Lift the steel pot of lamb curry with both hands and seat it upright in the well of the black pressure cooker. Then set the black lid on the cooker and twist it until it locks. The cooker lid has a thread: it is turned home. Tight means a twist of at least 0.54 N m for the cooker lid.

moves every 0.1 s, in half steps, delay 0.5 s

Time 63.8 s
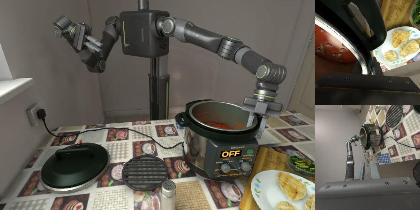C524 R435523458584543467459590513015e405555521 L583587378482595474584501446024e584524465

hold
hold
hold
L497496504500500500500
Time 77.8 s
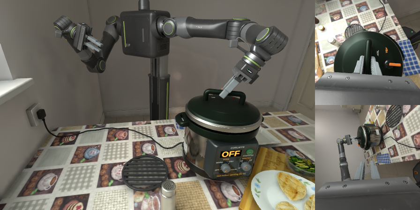C524 R436523458584543467459590513015e405555521 L556557397447584508526508596018e589504467

L502502502
L506502503
L505502505
L505502507
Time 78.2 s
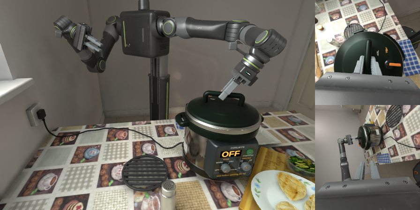C524 R435523458584543467459590513015e405555521 L556558397447584508527508596018e589506466

L505502509
L502502510
L500502512
L498502512
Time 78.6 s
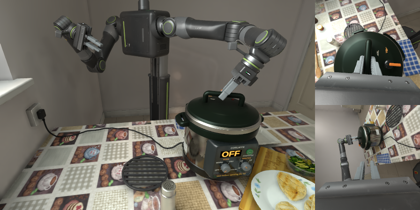C524 R435523458584543467459590513015e405555521 L556558397447584508527508596018e589506466

L496502512
L495502509
L495502507
R497498504 L497502506
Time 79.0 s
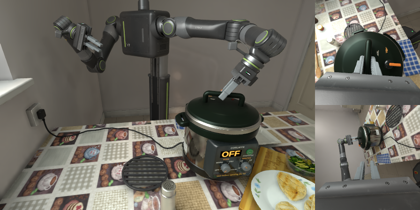C524 R435523458584543467459590514015e405555521 L556558397447584507526508596018e589504467

L499502504
hold
L501502506500502500500
L503502509500514500500
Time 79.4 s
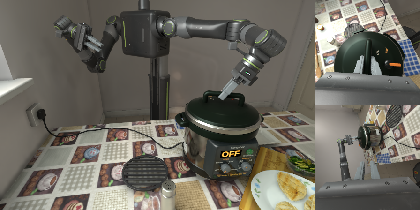C524 R436523458584543467459590513015e405555521 L556558397447584507526508596018e589505467

L501502510498528500500
L501502510498532498500
R501498506 L501502508496530497500
L501502508495532495500
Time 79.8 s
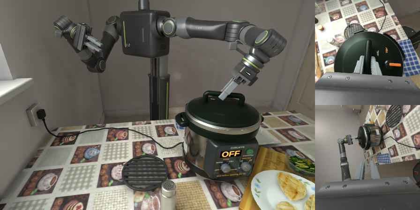C524 R435523458584543467459590513015e405555521 L556558397447584508527508596018e589506466

L501502508493532493500
L503502507491532491500
L503502507491534491500
L503502507489532490500
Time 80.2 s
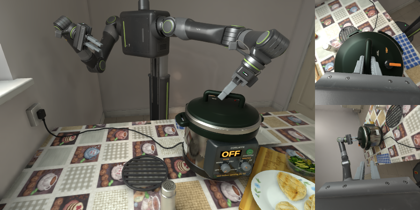C524 R435523458584543467459590513015e405555521 L557558397450584519547509588018e584512461

R500498502 L503502507487532490500
L503502507485534492500
L503502505485534492500
L503502507493524495500
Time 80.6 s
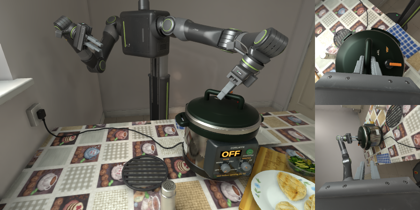C524 R435523458584543467459590513015e405555521 L557558398458587525567511573019e580515458

L501502506
hold
hold
hold
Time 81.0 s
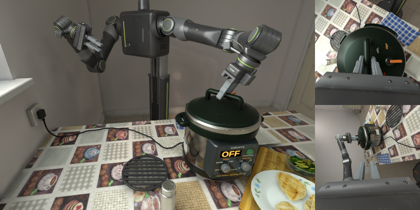C524 R435523458584543467459590513015e405555521 L557558398469592524582513556022e581515458

L500502502498492498527
L499498496498482498500
L501498496498488500500
L500494500
L499482504
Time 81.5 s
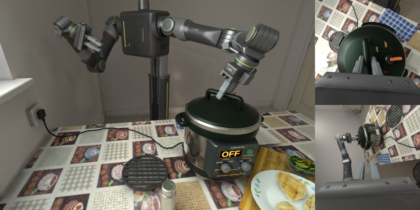C524 R435523458584543467459590513015e405555521 L557558398470592524583513554023e580515458

L501468506
L501452506500500500500
L501440506
L499432506
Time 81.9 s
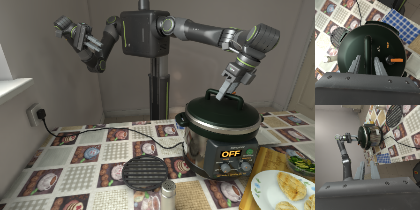C524 R435523458584543467459590514015e405555521 L558558396468593520578513562050e581514459

L497432506
L497444506
L499460508
L499478508
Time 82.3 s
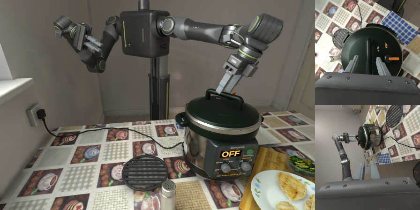C524 R435523458584543467459590513015e405555521 L558549396468593520578513562050e581509458

hold
hold
hold
hold
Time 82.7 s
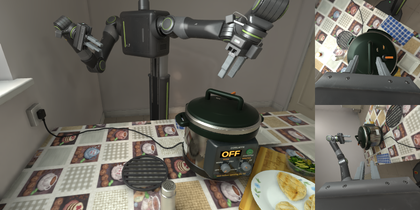C524 R435523458584543467459590513015e405555521 L557537396468593520578513562050e581503457

hold
hold
L499500504
hold
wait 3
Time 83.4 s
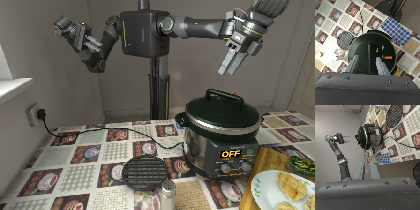C524 R435523458584543467459590513015e405555521 L557536396468593520578513562050e581503457

hold
hold
hold
hold
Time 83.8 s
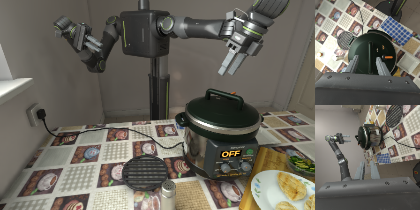C524 R435523458584543467459590513015e405555521 L557536396468593520578513562050e580504456

hold
hold
hold
hold
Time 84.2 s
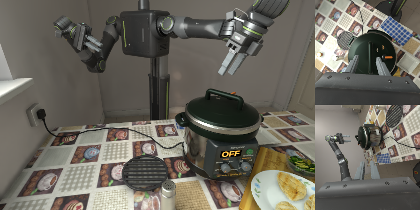C524 R435523458584543467459590513015e405555521 L557536396468593520578513562050e580504456

hold
hold
hold
hold
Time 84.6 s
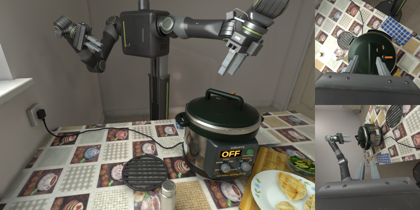C524 R435523458584543467459590513015e405555521 L557536396468593520578513562050e580504456

done
